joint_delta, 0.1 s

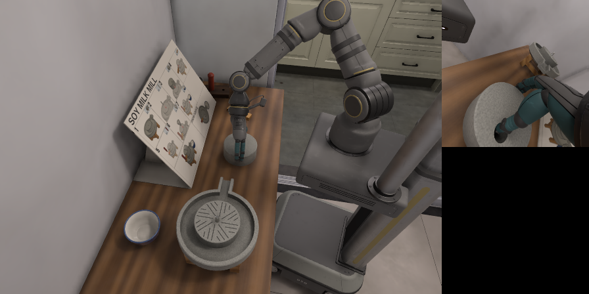R joints 41 46 62 114 -2 45 -95, 373 173 44, -1 3 -100, -34 94 3, 69, tips 13 -1 105, 20 80 105, 5 80 105. Torso joints 506. Base. Camera 156 753 761, 29 -59 -75, -90 -43 -1

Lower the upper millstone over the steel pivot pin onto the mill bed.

R525467529510525504520485t502543494i498477500m500478497 B500500500
